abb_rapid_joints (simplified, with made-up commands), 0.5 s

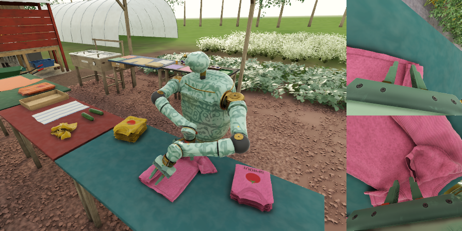R joints 104 -19 -111 78 129 -82 140, 358 154 40, -11 -1 -99, -40 -91 6, 27. L joints 87 41 -92 94 72 -55 97, 634 155 49, 53 -28 -80, 19 -88 43, 33. Torso joints 262. Base. Camera 994 726 786, -58 -66 -48, -74 67 -2
T_ROB_R: MoveAbsJ [104.3,-18.6,-111.2,78.3,128.5,-81.8,139.9], v10, fine, tool0;
T_ROB_R: g_MoveTo 27.3;
T_ROB_L: MoveAbsJ [86.6,40.9,-92.2,93.5,72.2,-55.3,96.5], v10, fine, tool0;
T_ROB_L: g_MoveTo 32.7;
Set_torso [261.6];
Set_base [0.0,0.0,0.0];

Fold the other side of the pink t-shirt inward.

T_ROB_R: MoveAbsJ [106.1,-12.2,-106.1,85.0,124.0,-79.8,131.5], v80, fine, tool0;
T_ROB_R: g_MoveTo 31.9;
T_ROB_L: MoveAbsJ [92.0,42.1,-93.3,96.3,77.9,-65.5,96.8], v80, fine, tool0;
T_ROB_L: g_MoveTo 36.7;
Set_base [0.0,0.1,0.0];
